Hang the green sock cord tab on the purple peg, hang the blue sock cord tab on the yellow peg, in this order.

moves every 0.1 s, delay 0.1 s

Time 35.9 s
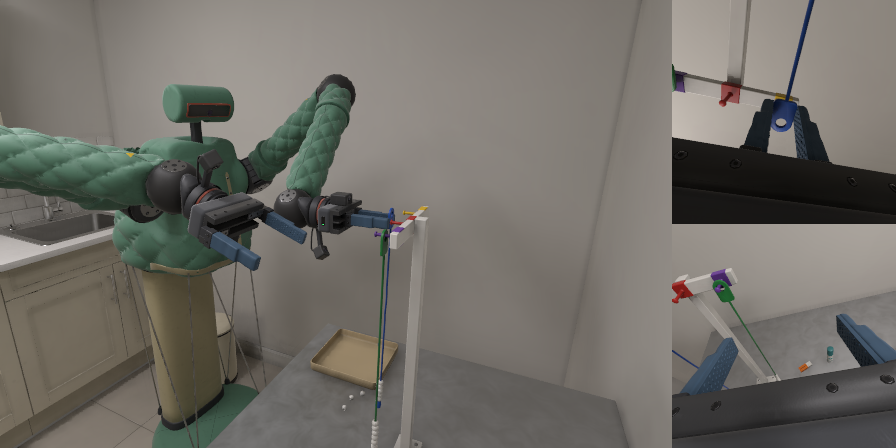C515 R483546380585534459456500410110e312504414 L529547426590500456544500590024e498483560

L511496498
L510498497
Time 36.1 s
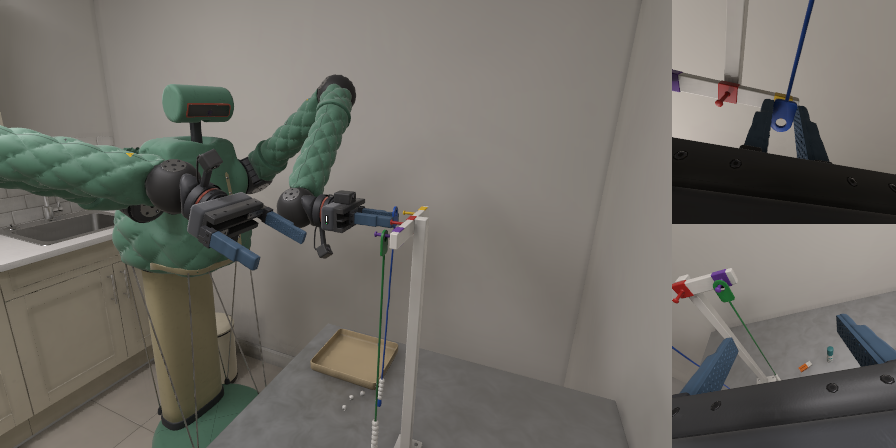C515 R483546381585534459456500410110e312504414 L531547426590500456544500590024e499483560

L507498497
L506497498
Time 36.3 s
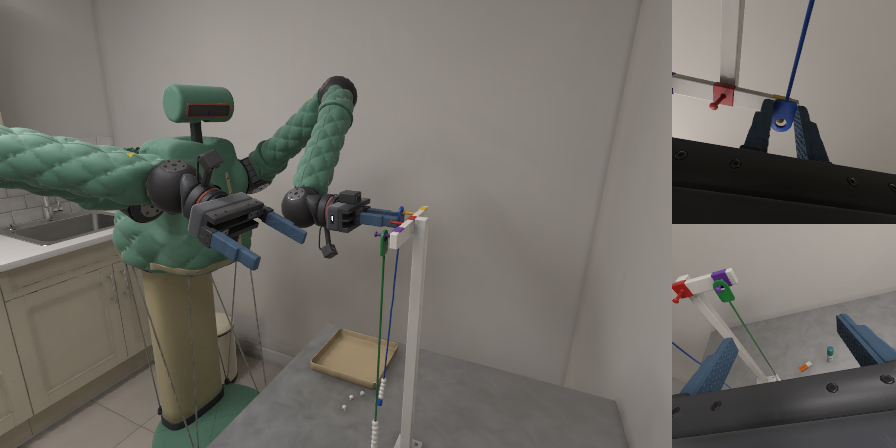C515 R483546381585534459456500410110e312504414 L533547425590500456544500590024e500484560

L506498499
L506498499
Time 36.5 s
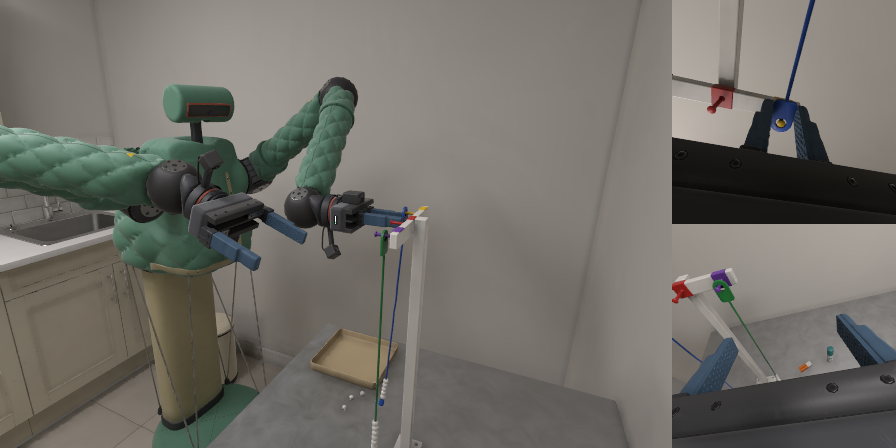C515 R483546380585534459456500410110e312504414 L535546424590500456544500590024e500485560

L505499499
L504500500e498509489
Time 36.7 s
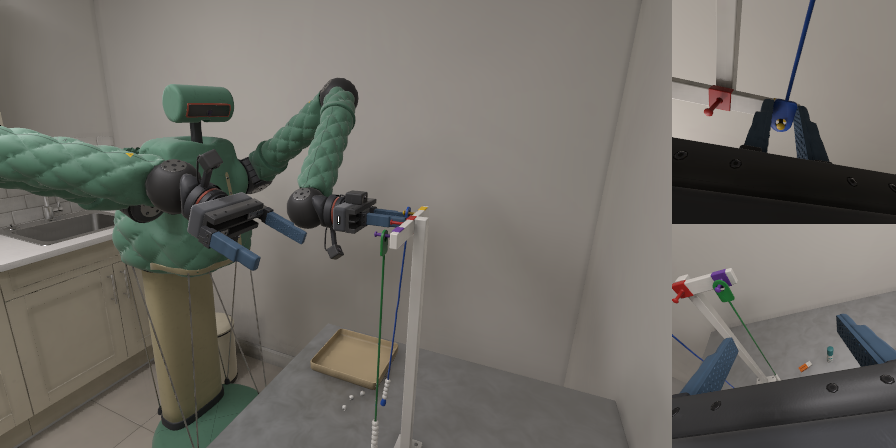C515 R483546380585534459456500410110e312504414 L536546423590500456544500590024e501486560

L502501501
L500500502
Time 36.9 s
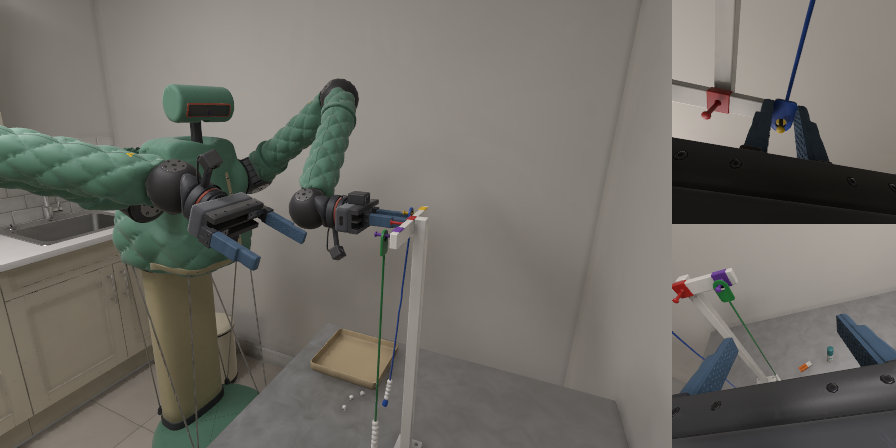C515 R483546381585534459456500410110e312504414 L537547423590500456544500590024e500486559

hold
hold
